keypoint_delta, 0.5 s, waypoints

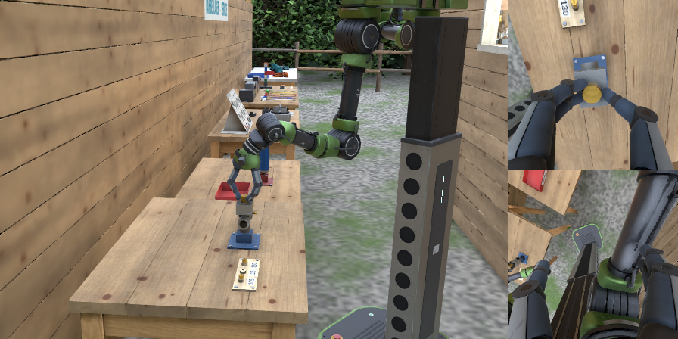R 555 -37 2306, -4 100 1, 86 3 51, 126, tips 0 -75 146, 12 74 147, -12 74 147. L -27 533 1617, -6 98 -19, -96 0 29, 20, tips 0 19 145, 12 -17 147, -12 -19 146. Base. Camera 1544, 0 27 96, 100 -1 0

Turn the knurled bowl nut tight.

R500500500 L500482500455499515545499487t500526500i500473499m500474500 B500500500
